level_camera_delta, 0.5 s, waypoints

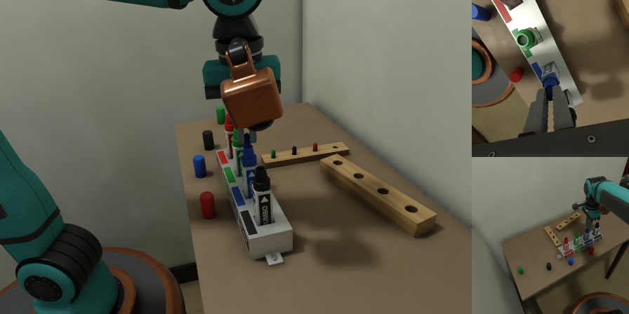R -4 239 493, 0 100 0, 100 0 -2, 9. Camera 402, -4 49 87, 100 9 0

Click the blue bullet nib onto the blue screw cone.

R500508500500500500491
